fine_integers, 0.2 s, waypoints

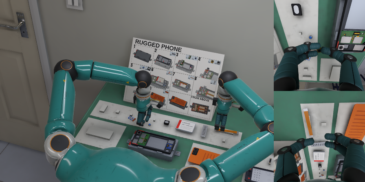R 553 -247 76, 0 1 -100, -100 -3 0, 25, tips 0 -21 130, 12 20 131, -12 21 131. L 497 72 47, 2 0 -100, -100 2 -2, 3, tips 0 12 130, 12 -5 130, -12 -11 131. Base. Camera -754 -376 1331, 72 27 -64, 34 -94 -2
55347,-24652,7639,-22546,21862,120,2472,0,-2133,12981,1152,2027,13062,-1151,2070,13107,49694,7165,4702,-21937,22346,-264,280,0,1182,12981,1151,-505,12977,-1152,-1111,13099,0,0,0

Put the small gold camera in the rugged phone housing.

55359,-24655,7588,-22553,21866,114,2482,0,-2150,12983,1152,2038,13054,-1151,2082,13099,45449,6854,5602,-22055,22221,-161,0,0,903,12835,1151,-493,12982,-1152,-732,12904,-10,7,-1
